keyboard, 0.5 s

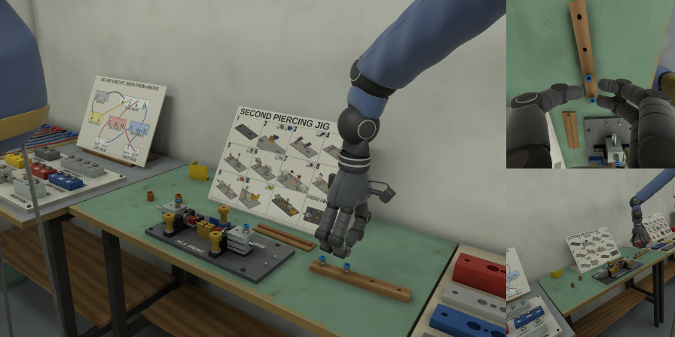R 201 446 764, 0 100 0, -67 0 -74, 20, tips 0 -22 159, 15 20 160, -15 20 160. Base. Camera 521, 1 34 94, 100 -2 0

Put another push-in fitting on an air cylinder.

> d4 f41 w4 x6 thumb 0 3 0 index 0 -2 1 middle 0 -2 1
